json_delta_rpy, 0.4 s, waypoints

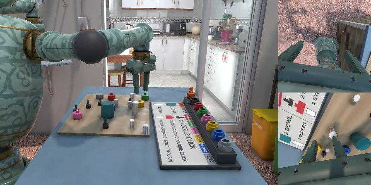R 214 -563 117, 1 -1 -100, -85 52 -2, 39. L 440 130 231, 0 0 -100, 0 -100 0, 110. Base. Camera -651 -842 384, 91 30 -30, 32 -95 1

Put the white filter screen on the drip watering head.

{"right": {"position": {"x": -17.2, "y": 17.6, "z": -18.6}, "rotation": {"roll": 0.3, "pitch": 0.6, "yaw": 0.0}}, "left": {"position": {"x": 0.4, "y": -0.2, "z": 0.0}, "rotation": {"roll": 0.0, "pitch": -0.1, "yaw": 0.0}}, "base": {"forward": 0.0, "left": -0.1, "turn_left": 0.0}}
